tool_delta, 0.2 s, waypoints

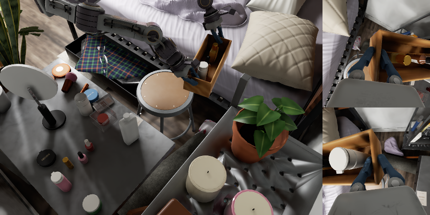R 124 725 628, 63 76 -15, -35 11 -93, 7. L 253 725 859, 43 79 -43, -53 -16 -83, 8. Base. Camera 1652, -1 82 57, 100 1 0

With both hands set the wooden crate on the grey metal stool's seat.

R501502499501500499493 L500502499500499499493 B496564529
